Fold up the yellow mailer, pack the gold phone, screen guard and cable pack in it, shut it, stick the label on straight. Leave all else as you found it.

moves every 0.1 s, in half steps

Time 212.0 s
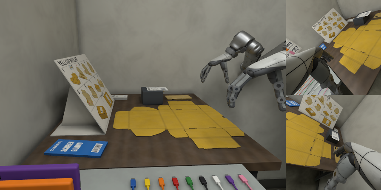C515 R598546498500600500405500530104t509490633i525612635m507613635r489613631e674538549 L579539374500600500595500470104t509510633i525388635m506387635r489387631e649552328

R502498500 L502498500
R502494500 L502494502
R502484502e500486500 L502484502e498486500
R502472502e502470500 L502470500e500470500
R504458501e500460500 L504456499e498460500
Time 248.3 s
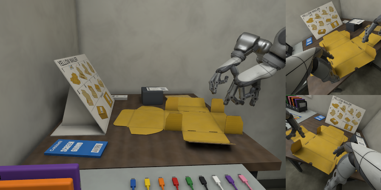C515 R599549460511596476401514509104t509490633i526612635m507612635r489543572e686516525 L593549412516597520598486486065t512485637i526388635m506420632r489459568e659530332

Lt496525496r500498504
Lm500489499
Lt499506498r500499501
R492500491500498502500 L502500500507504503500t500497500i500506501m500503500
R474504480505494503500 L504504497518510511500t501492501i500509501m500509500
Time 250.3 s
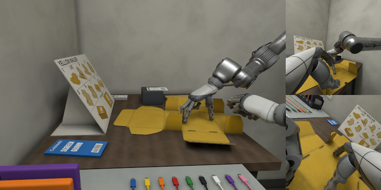C515 R560574434498600500401498486104t509490633i526612635m507612635r489543572e655517493 L593558414503556583579549464055t513484634i525413636m507413635r489457571e661516299

R502520502500500502500 L484534501520512500500
R505522503 L488526502512508500500
Rm501502501 L494512503506504499500
Rt500503501 L492502503
Rm501503501 L481498506
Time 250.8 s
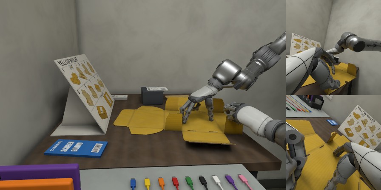C515 R560575434496600500401496486104t509488632i526612635m506611635r489543572e655517492 L590564414509544589576555465057t513486634i526413636m507412635r489457571e647511302

Rt500503501m501503501 L477500506
L479500506497500496500
Rt500504501 L478494504497500494500
Rm501504501 L480488504496502491500
Rm501504501 L476482504499504486500
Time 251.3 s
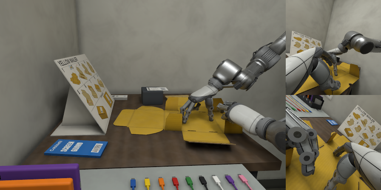C515 R560575434496600500401496486104t509489633i526612635m507612635r489543572e655517492 L585563415512545589578551464060t512488634i526413636m507412635r489457571e642508304

Rm501504501 L470480505505506483500
Rt501504501 L466480504508508478500t501496501
L462482505511508473500t501494501
L456484504513504473500t501492501
Rm501504500 L454488502513500473500t501491500
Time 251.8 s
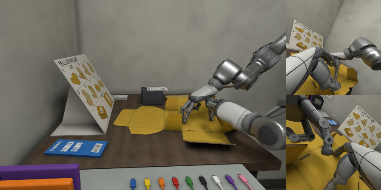C515 R560575434496600500401496486104t509489632i526612635m507612636r489543572e655517492 L577558416525533591586536464061t512490634i526413636m507412635r489457571e630501309

Rt501505501 L453494500512494477500t501492500
Rm502505500 L453496500513490481500t501492500
L453500500512486486500
Rt501506502 L455506500510482488500
L461512497506478491500t501496499
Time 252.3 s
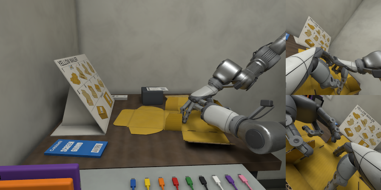C515 R560575434496600500401496486104t509489632i526612635m507612635r489543572e655517492 L566556416521519596594524474055t513484634i526413636m507412635r489457571e627502315

Rt501506501 L465514496501478492500t500498499
Rm501505500 L473512497499482494500
Rt501505501 L488506500500490498500t500501500
Lt500501500
R502522502m501503500 Lt500502500
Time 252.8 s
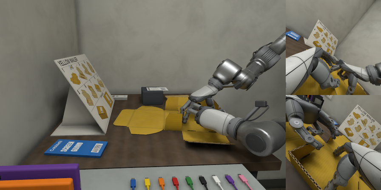C515 R560575434497600500401497486104t509489632i526612635m507614635r489543572e655517492 L559558415509517598598519488053t513482634i526413636m507412635r489457571e630506316

Lt500503500
hold
Lt499503500
Lt499504501
Rm500502500 L500504500
hold
Lt500503500
Rm500502501
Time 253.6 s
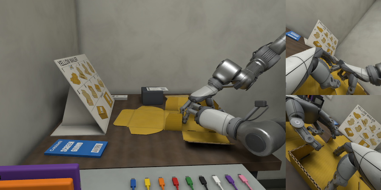C515 R560575434497600500401497486104t509489632i526612635m507614635r489543572e655517492 L559558415508517598598519488056t513485634i526413636m507412635r489457571e630506316

hold
Rm501501501
R505518503498500500500 Lt499504499
R505496503m501501501
R503470504
R500448502499506496500m500499500
R504444501500512490500t500498500m499498499e476480502
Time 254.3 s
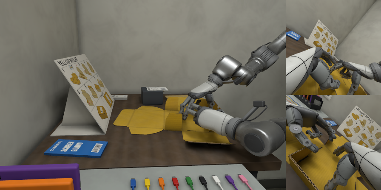C515 R560570434498600500401498488104t509493633i526612635m508615636r489543572e655516494 L558558415508517598598518488057t513485634i526413636m507412635r489457571e630506315

R504446501500516488500t499497500e471478497
R504450501501516486500 L506502501
R510450500501516486500t500499500
R518452499500518488500
R524454498500518488500
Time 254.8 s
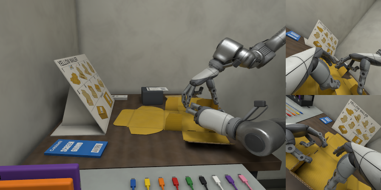C515 R562557434509600499400509503104t509490633i526612635m507613635r489543572e650513493 L558558415508517598598518488057t513486634i526413636m507412635r489457571e630506315

R526456497499518486500
R536478495499512486500 Lt499504501
R546508494499504486500
R538542497
R518566499
